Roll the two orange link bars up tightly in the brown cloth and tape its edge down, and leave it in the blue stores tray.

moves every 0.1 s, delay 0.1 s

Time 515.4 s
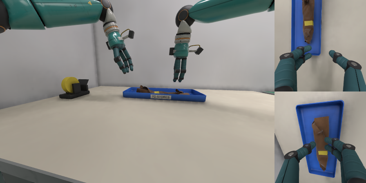C511 R549506362503598517482518403022t500480645i512519647m488519646e600453299 L489496355536593505477514404046t500532646i512469647m488469647e418466304 E499512

hold
hold
R486506504497500501500t500504500i500496500m500496500 L496499501501500503500
R471512508494500501500t500505500i500495500 L492497502501499506500
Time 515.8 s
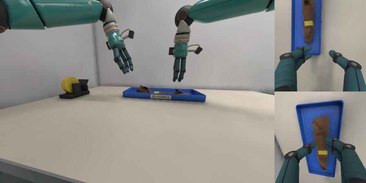C511 R549506362503598517482517403022t500480645i512519647m488519646e599453299 L490496355536593505477514404046t500532646i512469647m488469647e418466304 E499512

R464516510493500501500t500501500i500499500m500499500 L490496503502499507500
R465516510494500501500t500506498i500495499m500495499 L490496503502499508500
R470516509495500501500t500502499i500498499m500498499e465507513 L490496503502499509500
R476517507496500501500t500508497i500494498m500494498 L489495503502499510500
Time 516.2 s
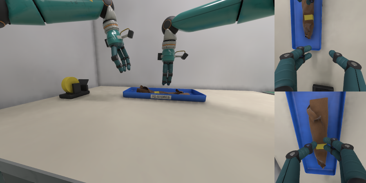C511 R535512366501600508482508402015t500483645i512516646m488516646e585457306 L486495356527596508477514404046t500532646i512469647m488469647e419463304 E499512

R485518505t500498501i500501500m500501500 L485494504503498511500
R492518502499500500500t500502500i500498500m500499500 L484494504503498512500
R497511501t500504499i500496499m500496499 L489496503502499508500
Rt500507497i500494498m500494498
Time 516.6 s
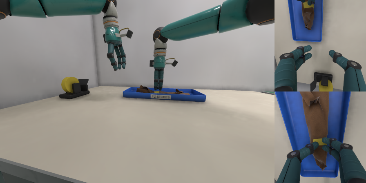C511 R528520368501600503481503402009t500486644i512513646m488513645e576461309 L479492358511599512477514404046t500532646i512469647m488469647e420458304 E499512

Rt500496501i500503501m500502501 L499500500500500501500
Rt500494503
hold
R500501500
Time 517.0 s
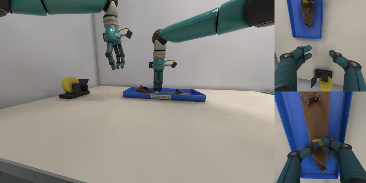C511 R527521368501600503482504402008t500487644i512512646m488512645e576461309 L478492358508599512477514404046t500532646i512469647m488469647e421458304 E499512

R500503500
R500504500
R500504500
R500503500
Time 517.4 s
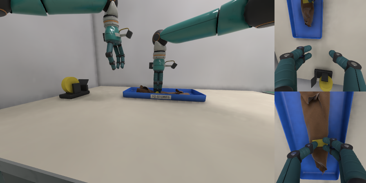C511 R528522368501600503482504402012t500485646i512514646m488514646e576462309 L478492358508599512477514404046t500532646i512469647m488469647e421458304 E499512

R500503500
R500503500
R500503500
R500504500
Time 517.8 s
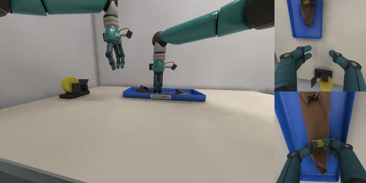C511 R528523368501600503482504402012t500485646i512514646m488514646e576462309 L478492358508599512476514404046t500532646i512469647m488469647e421458304 E499512

R500505500m500501501
R500506500
R500507500i500501501
R500500501
Rm500502501
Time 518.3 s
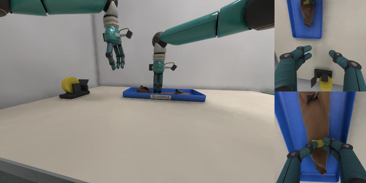C512 R531523363501600504482504402012t500485646i512514646m488513646e580463305 L482492353508599512477514404046t500532646i512469647m488469647e424458299 E499512

Ri500501501
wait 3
R500503500
R500504500
hold
R500504500m500502501
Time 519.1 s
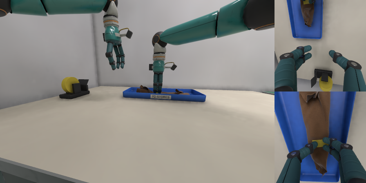C512 R531523363501600503482504402012t500485645i512514646m488514646e580463305 L482492353508599512477514404046t500532646i512469647m488469647e424458299 E499512

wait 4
Rt500500499m500503501
hold
hold
Ri500502501
R500503500
R500497500t500500501
R500489500
R497483501501500500500
R493482503502500500500i500499500m500499500
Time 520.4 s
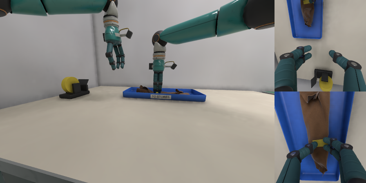C511 R527520368501600503482504402014t500484646i512516647m488516647e576461309 L478492358508599512477514404046t500532646i512469647m488469647e421458304 E499512

R486484505504500500500m500498499
R480485507505500499500i500499499
R478489508506500499500
R479495508506501499500
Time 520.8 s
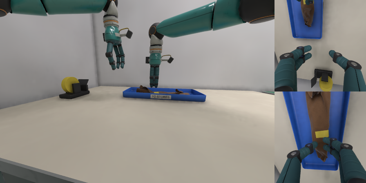C511 R521513370501600509482509402013t500485646i512514647m488515647e569458310 L478492358508599512477514404046t500532646i512469647m488469647e421458304 E499512

R482502506506500499500
R486508503505500499500
R492512500503500499500
R496512499
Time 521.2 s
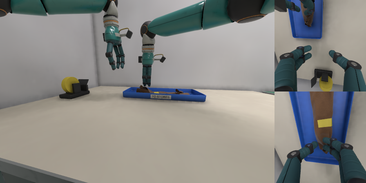C511 R514514373503599517482517403013t500485646i512514646m488515646e566459311 L478492358508599512477514404046t500532646i512469647m488469647e421458304 E499512

R498512498e501502500
R499512497
R499511498
R499511498
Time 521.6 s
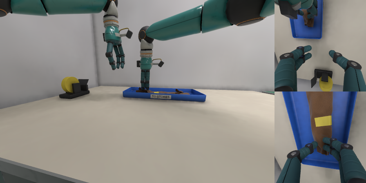C511 R513519372503598518482518403013t500485646i512514646m488515646e566460311 L478492358508599512476514404046t500532646i512469647m488469647e421458304 E499512

hold
R499503499
hold
hold
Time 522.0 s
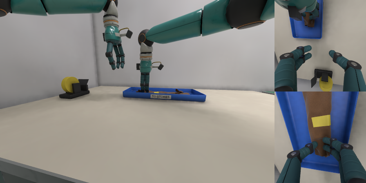C511 R512522371503598518482518403013t500485646i512514646m488515646e566461311 L478492358508599512477514404046t500532646i512469647m488469647e421457304 E499512

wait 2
R501501500
R501499500
R500495500
R499486500
R500479500
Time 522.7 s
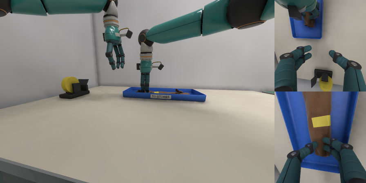C511 R513521371503598517482518403013t500485646i512514646m488515646e566460311 L478492358508599512477514404046t500532646i512469647m488469647e421458304 E499512

R501476500
R501477498
R504479493
R508479487500501500500
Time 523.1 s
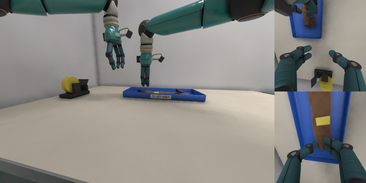C512 R517511365503598518482518403013t500485646i512514646m488515646e571456305 L482492353508599512477514404046t500532646i512469647m488469647e424458299 E499512

R515480478500502500500e527486494
R519482470500502500500e534486491
R521483466499502500500e535486489
R520484466499502500500
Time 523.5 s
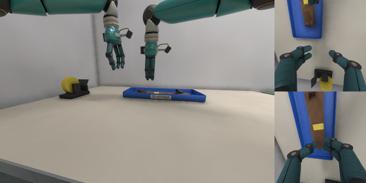C511 R518504362503598518480519404013t500485646i512514646m488515646e577452308 L478492358508599512477514404046t500532646i512469647m488469647e421458304 E499512

R520483467499502500500
R519485469499502500500
R512490480
hold
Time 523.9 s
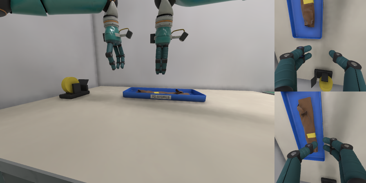C511 R527497348504598518477518404013t500485646i512514646m488515646e590447303 L478492358508599512477514404046t500532646i512469647m488469647e421458304 E499512

R500500500
R500500501
hold
hold
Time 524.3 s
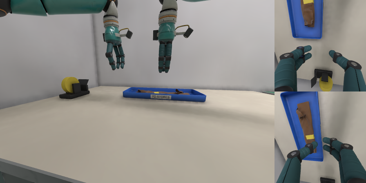C511 R528496346504598517477518404013t500485646i512514646m488515646e592447302 L478492358508599512477514404046t500532646i512469647m488469647e421458304 E499512

Rt500496499i500504500m500504500
Rt500487499i500512500m500512500
Rt500480500i500520500m500520500
Rt500480500i500520500m500520500
Rt500487500
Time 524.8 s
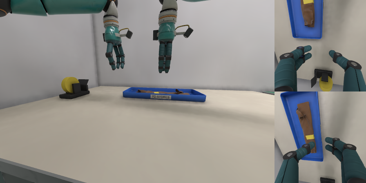C511 R528496346504598517477518404041t500470646i512528647m488528647e592447302 L478492358508599512477514404046t500532646i512469647m488469647e421458304 E499512

hold
hold
hold
hold
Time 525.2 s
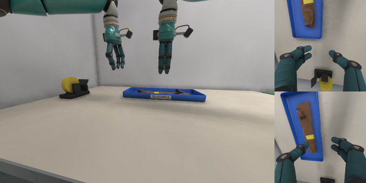C511 R528496346504598517477518404059t500461645i512538646m488538646e592447302 L478492358508599512477514404046t500532646i512469647m488469647e421458304 E499512

hold
hold
hold
hold
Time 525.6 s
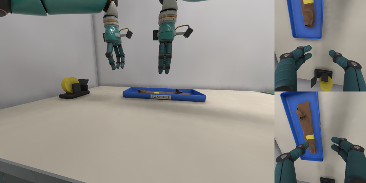C511 R528496346504598517477518404060t500461645i512538646m488538646e592447302 L478492358508599512477514404046t500532646i512469647m488469647e421458304 E499512

hold
hold
hold
hold
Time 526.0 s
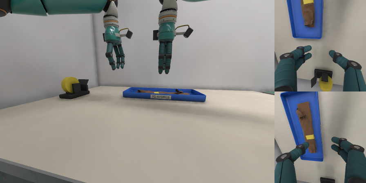C511 R528496346504598517477518404060t500461645i512538646m488538646e592447302 L478492358508599512477514404046t500532646i512469647m488469647e421458304 E499512

done
